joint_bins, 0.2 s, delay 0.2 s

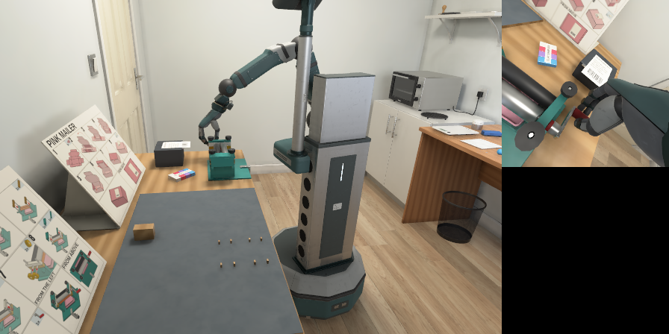R joints -86 14 108 31 11, 74 518 75, -12 -16 -98, 22 96 -18, 13, tips 15 33 124, 24 61 125, 7 61 124. Torso joints 470. Base. Camera -1219 849 527, 85 -34 -39, -36 -93 1

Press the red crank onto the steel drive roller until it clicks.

128 128 128 128 128 91 129 122 128 128 133 128 128 133 128 128 128 128 128
